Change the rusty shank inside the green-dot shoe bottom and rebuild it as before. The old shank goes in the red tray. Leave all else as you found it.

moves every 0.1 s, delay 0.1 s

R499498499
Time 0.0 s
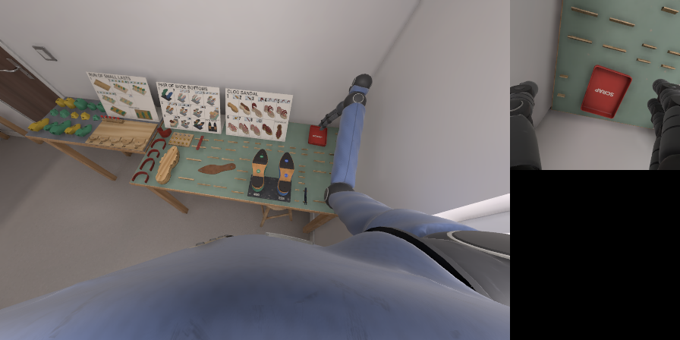C562 R619687422500600500400500499152t500408677i515590678m485590678e585667305

B500502499
B502509497
B504517493
B505526490
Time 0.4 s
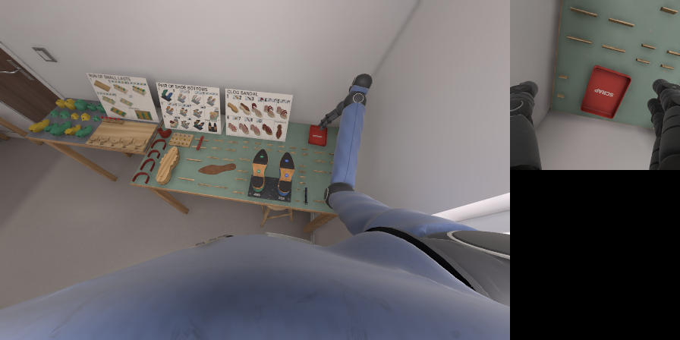C562 R618687423500600500400500499152t500408677i515590678m485590678e584667306

B506535487
B508543484
B510549481
B512555479
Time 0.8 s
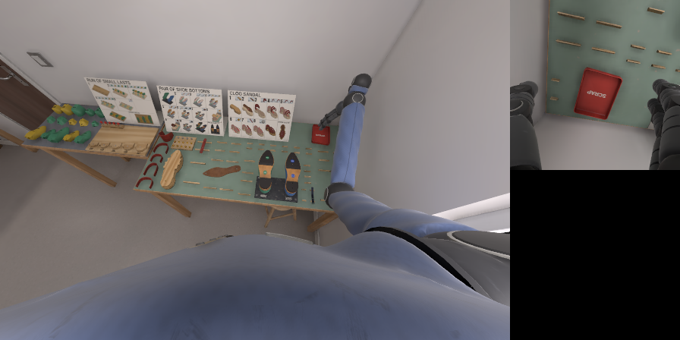C562 R618687423500600500400500499152t500408677i515590678m485590678e586667306

B513561477
B513565476
B514568474
B514570473
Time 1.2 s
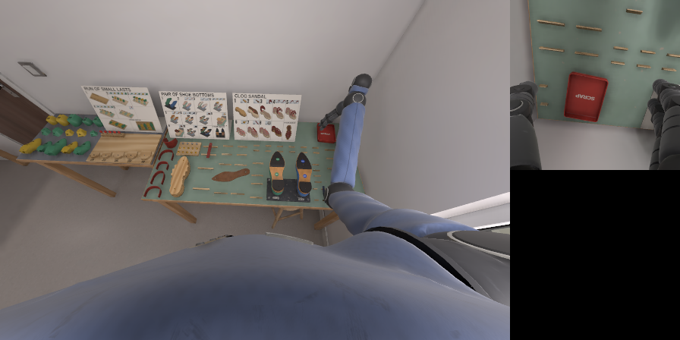C562 R619687423500600500400500499152t500408677i515590678m485590678e587667306

B514571473
B515571474
B515569474
B514567475
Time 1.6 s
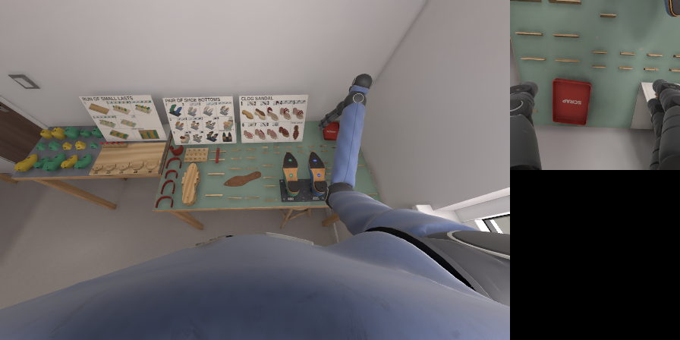C562 R619687423500600500400500499152t500408677i515590678m485590678e588667306

B513563477
B512558478
B510551480
B509545483
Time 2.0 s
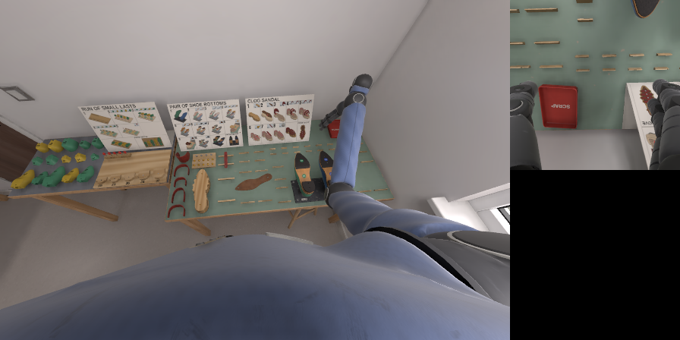C562 R620687422500600500400500499152t500408677i515590678m485590678e588667306

B507538486
B506529489
B504520492
B502512496
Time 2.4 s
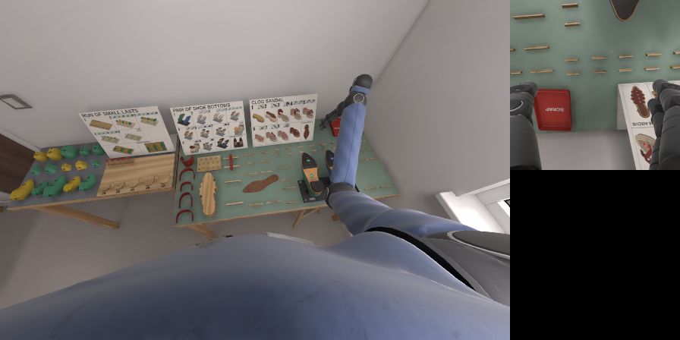C562 R620687422500600500400500499152t500408677i515590678m485590678e587667305

hold
hold
hold
hold
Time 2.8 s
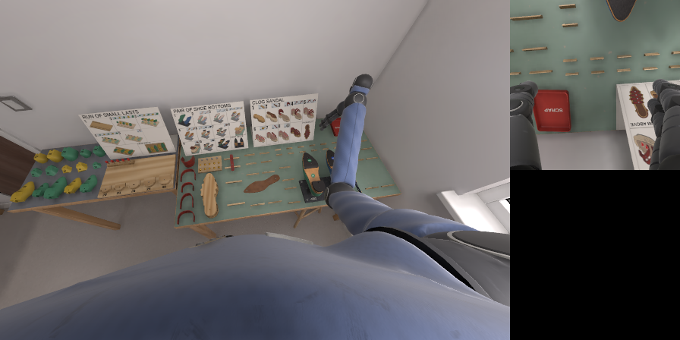C562 R620687422500600500400500499152t500408677i515590678m485590678e585667306

hold
R497496498504503499500t500507500i500493500m500493500
R498495497509506497500t500512500i500488500m500488500
R498494495512507496500t500511500i500489500m500489500
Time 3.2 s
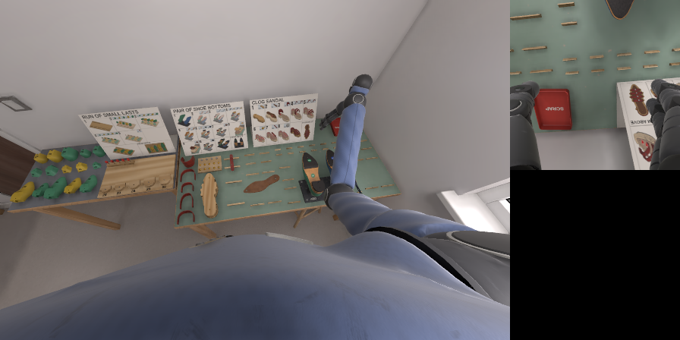C562 R619687422501600503400501502150t500413677i515585679m485585679e585668304

R498493496514508496500t500509499i500490499m500490499
R497494496515509496500t500507499i500489499m500489499
R497494496515509495500t500506500i500489500m500489500
R497494496515509495500t500506500i500488500m500488500
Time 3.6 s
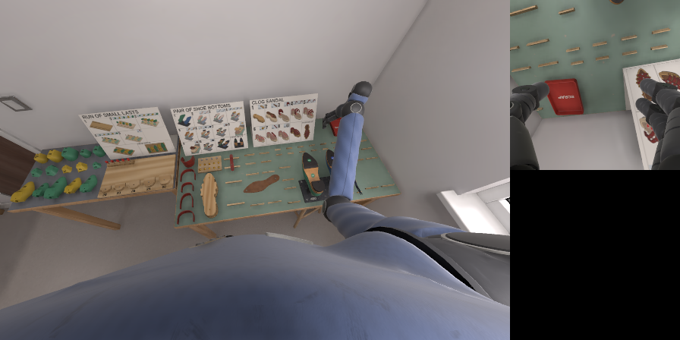C562 R618685422509597523401505515122t500425676i515570678m485570678e583674294

R498494496515509496500t500507500i500488500m500488500
R497494496515509496500t500508500i500488500m500488500
R497494496515509495500t500508500i500488500m500488500
R497494496514509495500t500509500i500495500m500495500
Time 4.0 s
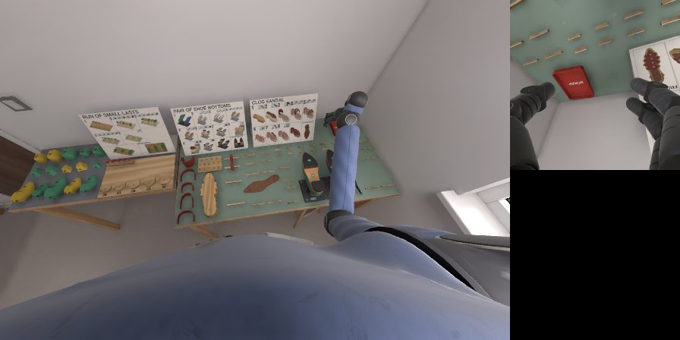C562 R618682421519589541405507529099t500434677i515556678m485556678e584679282

R498494497515509496500t500509500i500495500m500495500
R498494497515509496500t500510500
R497494496515508495500t500498500i500499500m500499500
R497493497515508495500t500505500i500493500m500493500e539493478
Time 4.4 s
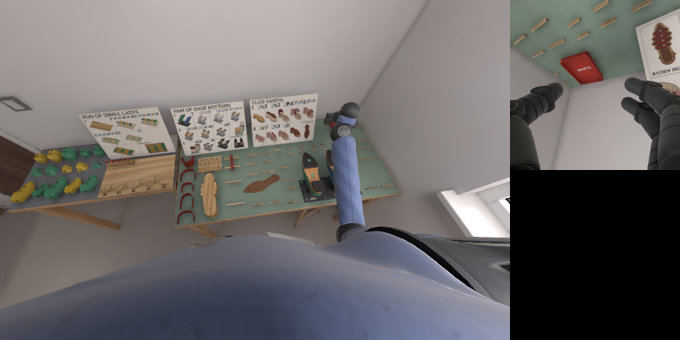C562 R618680421531578555410505543082t500445677i515550678m485550678e595681269

R496494497515508496500t500503500i500499500m500499500e539489485
R496495498513507496500e535487492
R497496498510506497500t500503500i500499500m500499500e527488498
Ri500501500m500501500
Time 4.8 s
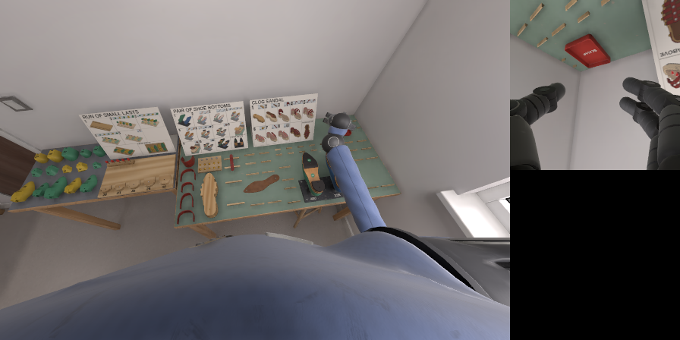C562 R617678420542564565415501553078t500447677i515548678m485548678e614675262

R498497499502501499500
Ri500502500m500502500
hold
R499498498
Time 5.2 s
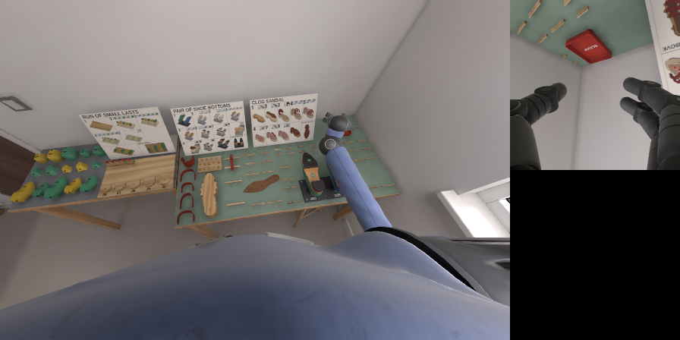C562 R617678420544561566417500555077t500449677i515548678m485548678e619672262

hold
R498498498
R497497498
R497496498
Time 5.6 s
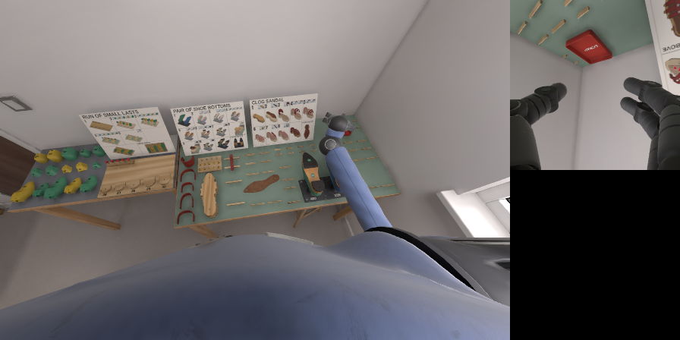C562 R617678420544561566417500555077t500449677i515549678m485549678e619672262

hold
hold
hold
Re502499498
Re517490499
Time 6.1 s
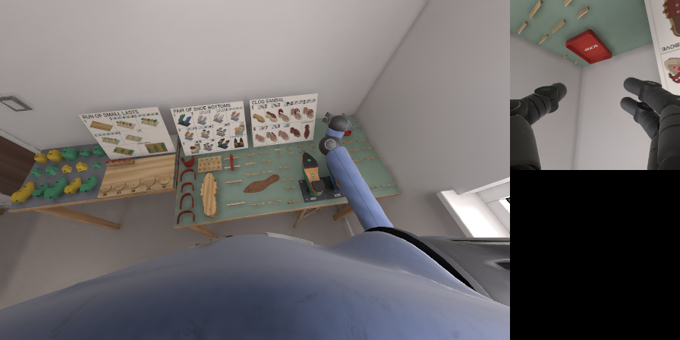C562 R616677420544561566417500555077t500449677i515549678m485549678e620672263

Re528484499
Re528483498
Re523486498
Re519488497
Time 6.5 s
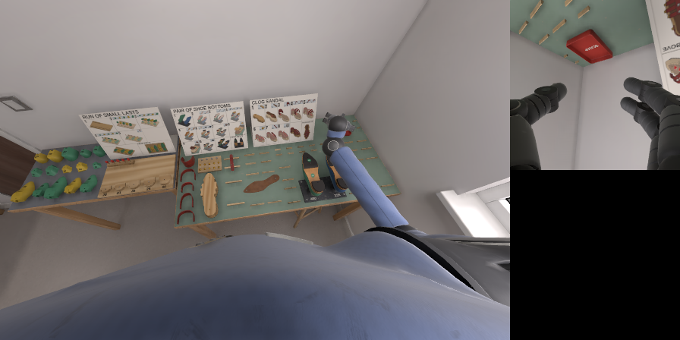C562 R617678420544561566417501556077t500449677i515549678m485549678e633664264

Re515490497
Re512491496
Re510493496
Re509494496
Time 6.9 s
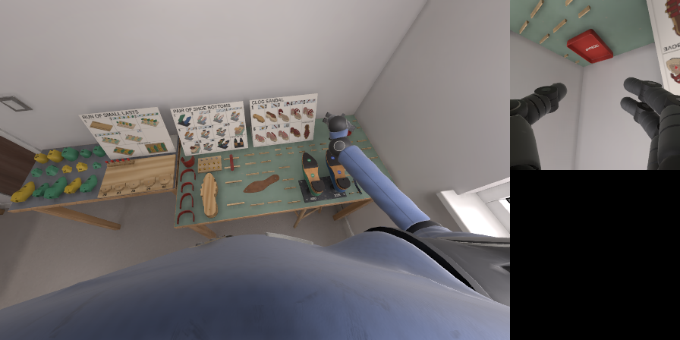C562 R616678420545561566417501556077t500449677i515549678m485549678e645654265

Re507494496
Re506494497
Re506495498
Re506495499
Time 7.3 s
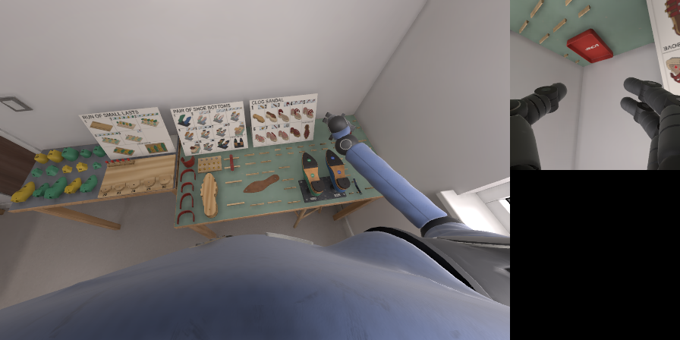C562 R616678420544561566417501556077t500449677i515549678m485549678e653646267

Re505495499
Re505494500
Re505494501
Re505493503
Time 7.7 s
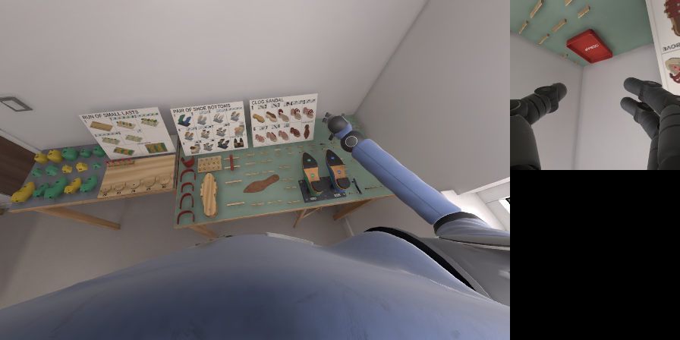C562 R616678420544561566417501555077t500449677i515549678m485549678e658639269

Re505493503
Re505492505
Re505491506
Re504490507
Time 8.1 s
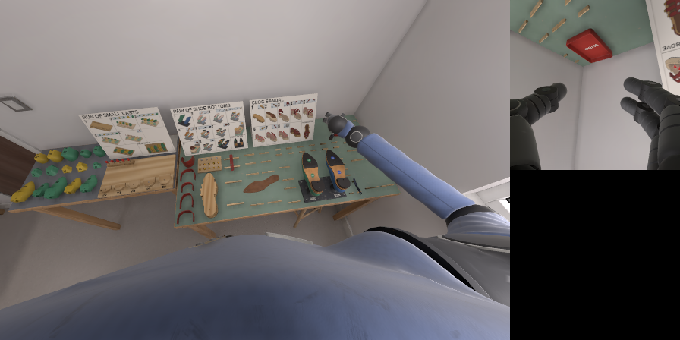C562 R616677420544561566417501555077t500449677i515549678m485549678e663632272

Re505489508
Re505488509
Re505487510
Re504485512
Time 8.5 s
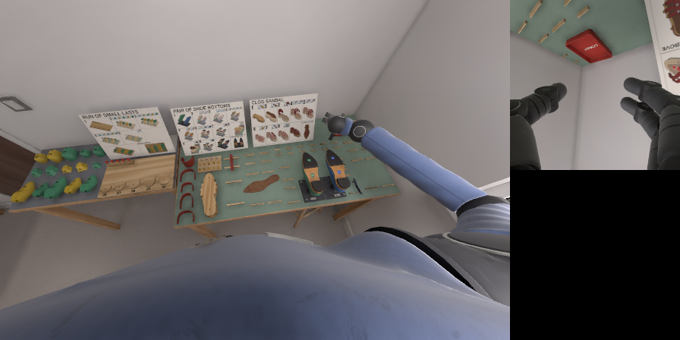C562 R616677420544561566417500555077t500449677i515549678m485549678e667624277

Re505484513
Re504483513
R498498499e504482514
Re504480516
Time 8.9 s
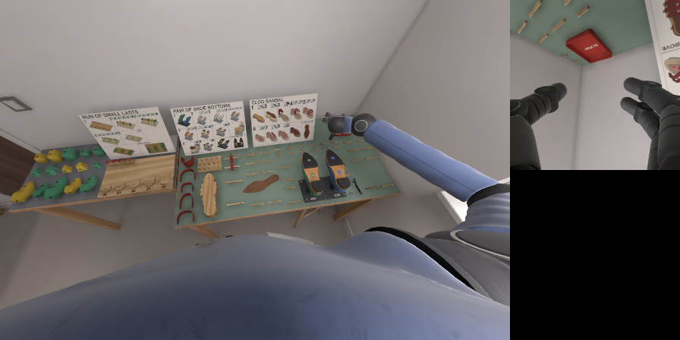C562 R616677420544561566417500555077t500449677i515549678m485549678e669616282

Re504479516
Re504478516
Re503477517
Re502480514
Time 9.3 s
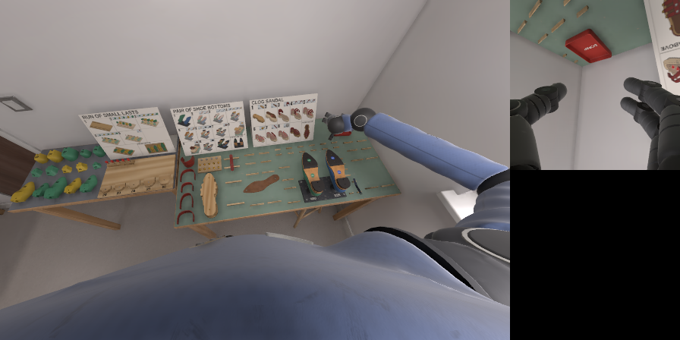C562 R616677419544561566417500555077t500449677i515549678m485549678e671607289

hold
hold
hold
hold
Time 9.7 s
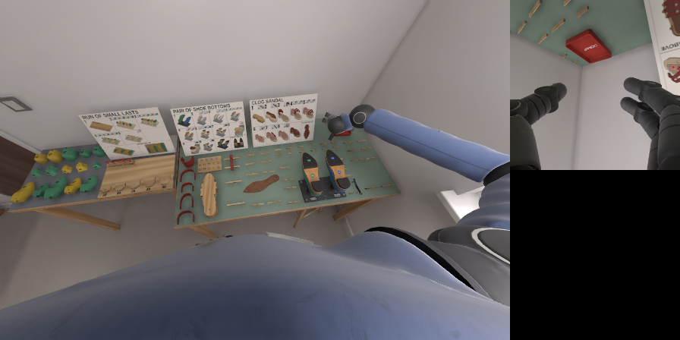C562 R616678419544561566417500555077t500449677i515549678m485549678e672602293

R495498491497498501500
R491497481494495501500
R487497470491492502500e503502491
R484497463488491502500e503500495
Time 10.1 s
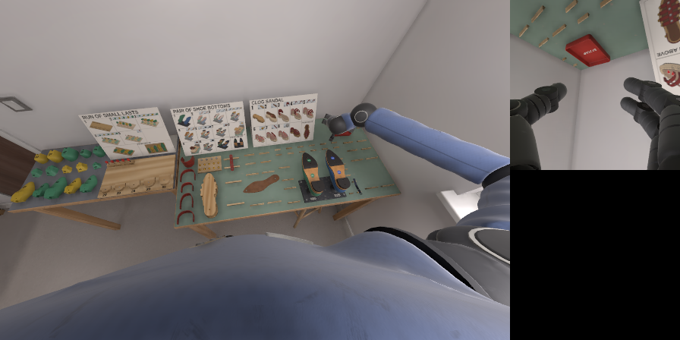C562 R614678416541564565415501552077t500449677i515549678m485549678e672604291

R483497459486490503500e502496497
R482497459486490503500
R482497459486490502500e505485502
R481498460485490502500e508471509
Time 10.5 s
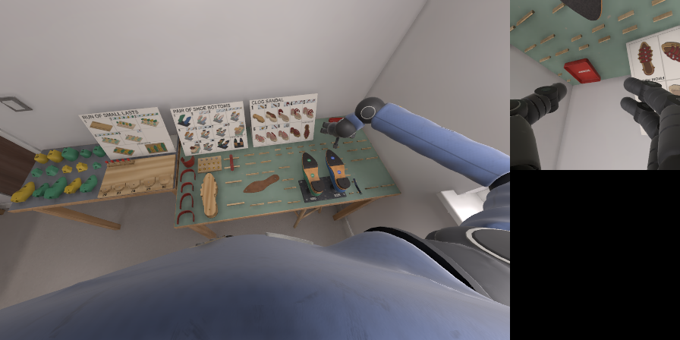C562 R607677400529576558408506538077t500449677i515549678m485549678e674602289

R482497460485490503500e510461509
R482497460485490503500e511459508
R482497459485490503500e508467505
R482498459485490503500e506474503
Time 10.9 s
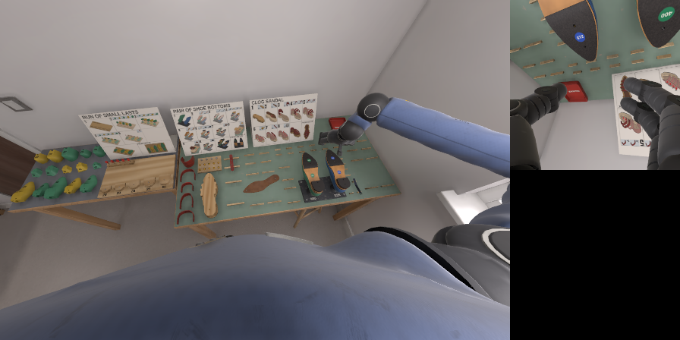C562 R600677383518587546403508522077t500449677i515549678m485549678e677589292

R481498459485489503500e506476502
R481498459485489503500e504474505
R481498459485489503500e504469507
R481498460485490503500e503468509
